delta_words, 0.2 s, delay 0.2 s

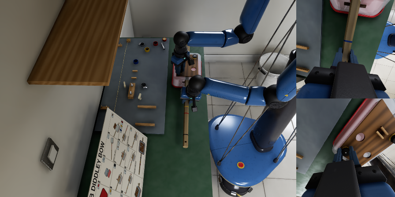R 96 1053 965, 0 100 0, 73 0 69, 24. L 118 1089 782, -14 95 28, 98 17 -10, 23. Base. Camera 1142, -6 80 59, 100 8 0

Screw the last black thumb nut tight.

R up 2 cw 4 close 24 L right 1 ccw 1 close 11 B500500500
